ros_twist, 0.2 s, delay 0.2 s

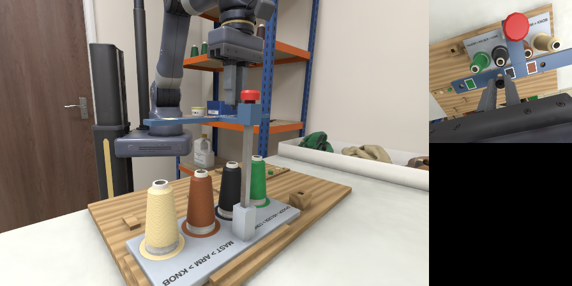R 248 -511 285, 0 0 -100, -83 -55 0, 17. Base. Camera 150 -935 284, 13 97 -21, 99 -13 2

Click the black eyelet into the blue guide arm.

twist: {linear: {x: -0.001, y: -0.004, z: -0.019}, angular: {x: 0.00, y: 0.00, z: 0.00}}
gripper: {position: 0.000}
cmd_vel: {linear: {x: 0.000, y: 0.000}, angular: {z: 0.00}}
